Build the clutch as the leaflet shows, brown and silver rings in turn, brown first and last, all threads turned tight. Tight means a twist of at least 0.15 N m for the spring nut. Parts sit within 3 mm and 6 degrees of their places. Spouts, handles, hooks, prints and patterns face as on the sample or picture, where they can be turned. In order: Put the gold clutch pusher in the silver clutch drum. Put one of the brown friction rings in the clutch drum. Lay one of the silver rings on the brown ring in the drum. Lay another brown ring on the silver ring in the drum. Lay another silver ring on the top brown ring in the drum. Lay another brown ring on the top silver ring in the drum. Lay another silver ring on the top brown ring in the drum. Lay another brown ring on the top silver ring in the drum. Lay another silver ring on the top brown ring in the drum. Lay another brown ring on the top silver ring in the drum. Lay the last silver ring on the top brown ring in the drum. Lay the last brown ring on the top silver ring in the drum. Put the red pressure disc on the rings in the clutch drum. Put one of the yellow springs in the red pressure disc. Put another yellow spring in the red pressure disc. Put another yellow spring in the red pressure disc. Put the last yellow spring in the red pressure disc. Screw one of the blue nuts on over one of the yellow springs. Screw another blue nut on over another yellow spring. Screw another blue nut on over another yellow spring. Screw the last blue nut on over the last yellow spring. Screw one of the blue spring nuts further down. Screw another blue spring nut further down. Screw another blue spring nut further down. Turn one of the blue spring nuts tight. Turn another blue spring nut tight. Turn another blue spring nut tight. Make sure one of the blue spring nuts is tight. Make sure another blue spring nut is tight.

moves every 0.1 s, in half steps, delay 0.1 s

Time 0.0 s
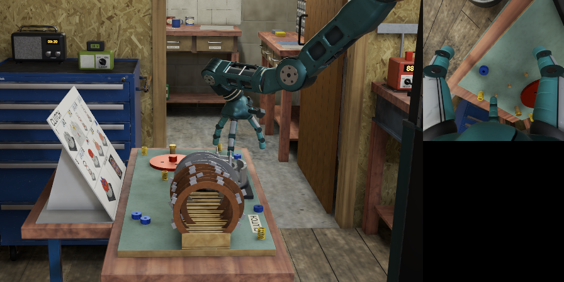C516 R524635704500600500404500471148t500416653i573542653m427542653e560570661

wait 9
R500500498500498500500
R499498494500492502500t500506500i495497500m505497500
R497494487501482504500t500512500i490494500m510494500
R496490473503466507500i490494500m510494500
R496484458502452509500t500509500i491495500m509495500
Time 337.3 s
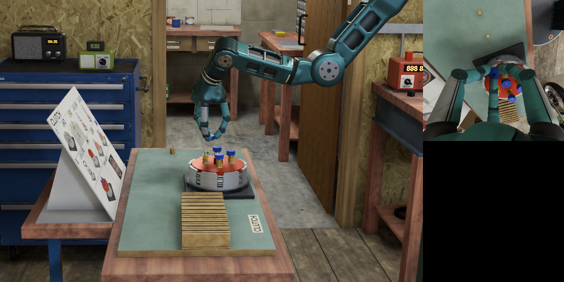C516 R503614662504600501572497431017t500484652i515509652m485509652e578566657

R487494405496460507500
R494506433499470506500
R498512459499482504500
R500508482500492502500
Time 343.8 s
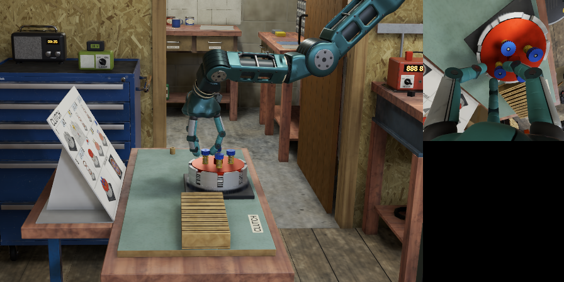C516 R498619644500600500553500415032t500477652i525514654m482511652e570557646

R507502475
R523500486i492495497
R531500500i494496498
R529500510i499499500
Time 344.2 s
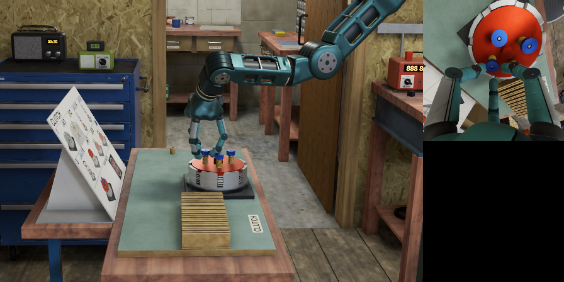C516 R500619640500600500554500416030t500475653i519511652m480511652e572558644

R530502512i501501500
R529502510t500505499i502501501
R515500517t500507498
R500502529t500507498
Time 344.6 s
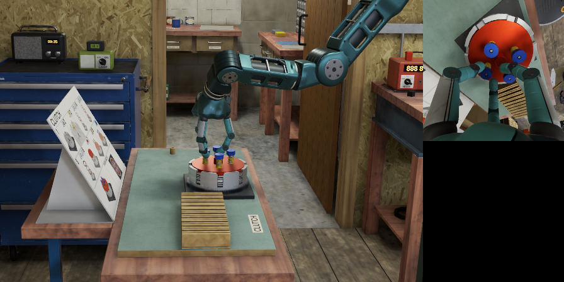C516 R504619642500600500553500415031t500473654i519511652m480511652e577563646

R486502528t500505498
R479502520t500500499
R477500520t500498501
R477500520m505497499
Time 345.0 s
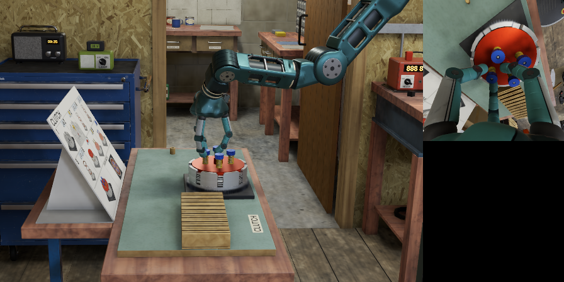C516 R502619646500600500554500416032t500479651i520511653m475514653e576563648

R476500505m507496499
R477500485m507496498
R485500474
R494500472m500500499
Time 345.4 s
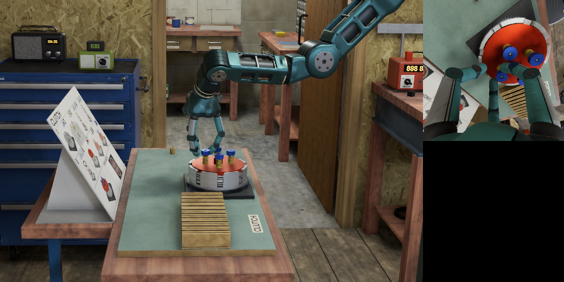C516 R497619646501600500553500415030t500477653i522513653m481511652e571558647

R494500468m498501501
R494500470m498501501
R507500475i492496498
R524500485i492495497
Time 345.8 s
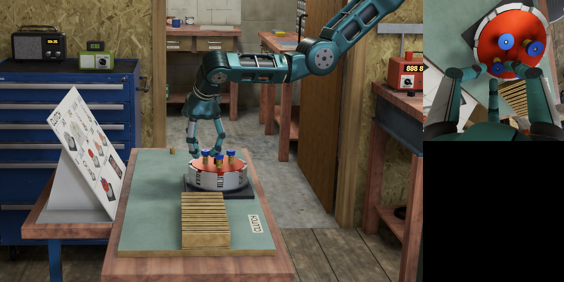C516 R497619641500600500554500416033t500477653i525514654m480511653e570556644

R531500500
R527500510i499500500
R530502512t500503499
R529502510t500505498i502501501
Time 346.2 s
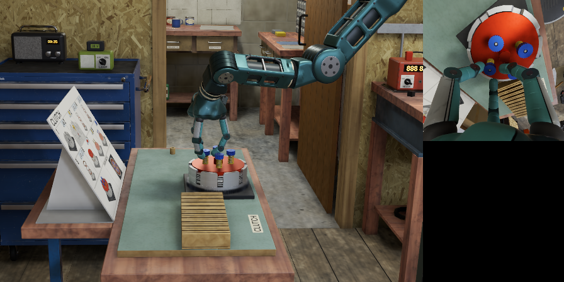C516 R502619641499600500554501416031t500472654i518510652m480511653e575561645

R517502518t500507497
R500500529t500507497
R486500526
R477500520t500500501
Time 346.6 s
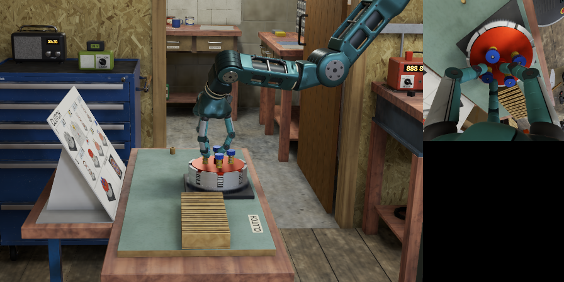C516 R504619645500600500554500416030t500478651i519511653m478513653e577564647

R475502519t500498501
R477502520m505497498
R476500505m507496497
R477498485m507496497
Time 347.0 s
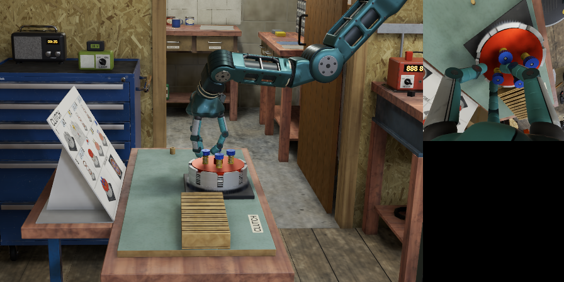C516 R500620648500600500554500416032t500477652i520511653m476514654e574561648

R485500474
R498500473m500500501
R510500480m498501501
R518500492i495497498
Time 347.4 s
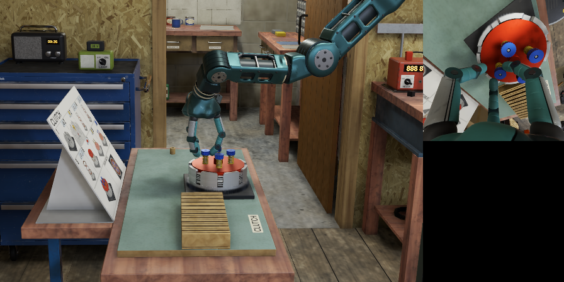C516 R498619644500600500553500415032t500477652i524514654m481511652e570557646

R516500499i495497498
Ri498499499
hold
Ri501500500
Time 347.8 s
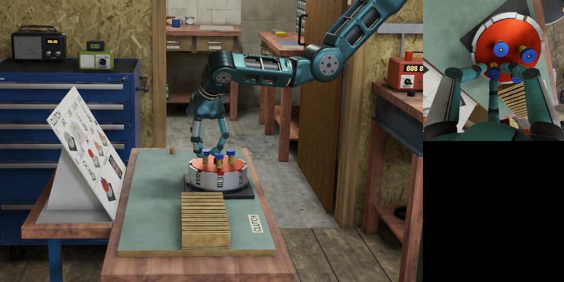C516 R500619644500600500554500416029t500477652i519511652m480512652e574560646

R502500498
R508500489
R518500483
R523500488
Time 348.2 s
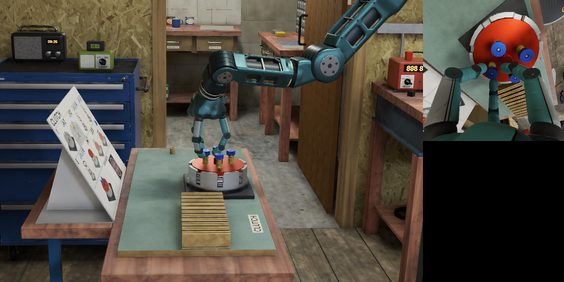C516 R501619642500600500553500416030t500476652i520512652m480512652e574561646

R525502499
R513502517t500505499
R500502529t500506498
R486500528t500504499
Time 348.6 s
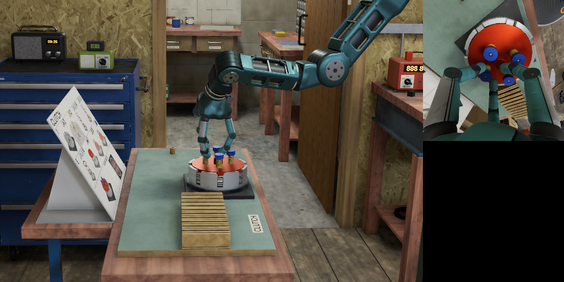C516 R504619644500600500553500415030t500476653i520511652m480512652e578564646

R479500520t500501500
R477500520t500499501m504498499
R477502520m506496498
R476502505t500499500m508495497
